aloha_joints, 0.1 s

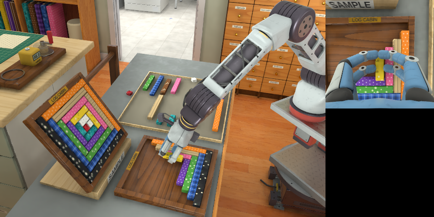R joints -6 45 77 -26 46 158, 1049 -6 48, 28 -29 -92, -72 -70 0, 0, tips 18 -9 130, 18 4 130, -18 15 131, -18 -16 131. Torso joints 290. Base. Camera 1444 629 758, -42 -70 -58, -87 50 2
[-0.099, 0.782, 1.344, -0.448, 0.804, 2.749, 0.00, 0.018, -0.009, 0.130, 0.018, 0.004, 0.130, -0.018, 0.015, 0.131, -0.018, -0.016, 0.131, 0.290, 0.000, 0.000, 0.000]

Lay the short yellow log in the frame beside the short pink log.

[-0.098, 0.786, 1.366, -0.460, 0.780, 2.765, 0.00, 0.018, -0.008, 0.130, 0.018, 0.002, 0.129, -0.018, 0.011, 0.129, -0.018, -0.012, 0.129, 0.290, 0.000, 0.000, 0.000]
